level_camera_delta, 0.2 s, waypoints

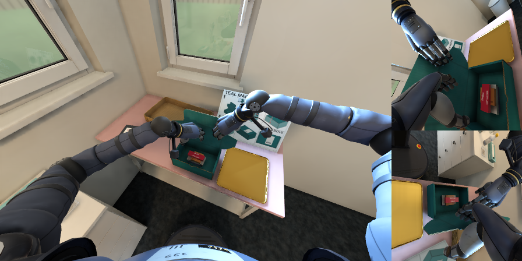R 150 463 400, 19 87 46, -90 34 -28, 76, tips 15 1 124, 21 93 125, 4 92 125, -12 93 121, -28 94 107. L -18 509 389, -2 95 31, -96 8 -29, 76, tips 15 -2 124, 21 -92 126, 4 -92 125, -12 -93 122, -27 -94 107. Base. Head 2 48. Camera 1462, 0 74 67, 100 0 0

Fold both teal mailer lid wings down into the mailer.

R500500500t500500500i500500500m500500500r499500501l500500500 L481487518505531508501t500500500i500500500m500500500r500500500 B500500500 E501500
